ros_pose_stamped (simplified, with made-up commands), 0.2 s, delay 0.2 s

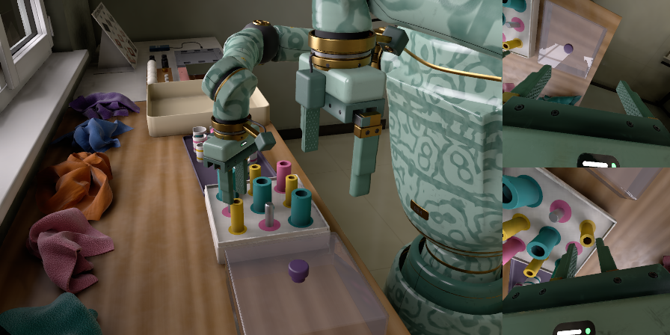R 574 -36 127, 0 -1 -100, 80 59 -1, 32. L 528 229 309, 0 0 -100, 0 100 0, 110. Base. Camera 774 638 552, -29 -83 -47, -94 34 -2
right_pose: {position: {x: 0.5741, y: -0.0364, z: 0.1265}, orientation: {x: 0.450, y: 0.893, z: -0.003, w: 0.001}}
right_gripper: {position: 0.0321}
left_pose: {position: {x: 0.5280, y: 0.2290, z: 0.3088}, orientation: {x: 0.000, y: -1.000, z: 0.000, w: 0.000}}
left_gripper: {position: 0.1100}
base: {forward: 0.0000, left: 0.0000, turn_left: 0.000}

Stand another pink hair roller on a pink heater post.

right_pose: {position: {x: 0.5583, y: -0.1221, z: 0.1393}, orientation: {x: 0.450, y: 0.893, z: -0.004, w: 0.001}}
right_gripper: {position: 0.0397}
left_pose: {position: {x: 0.5278, y: 0.2287, z: 0.3089}, orientation: {x: 0.001, y: -1.000, z: 0.000, w: 0.000}}
base: {forward: 0.0000, left: 0.0001, turn_left: 0.000}
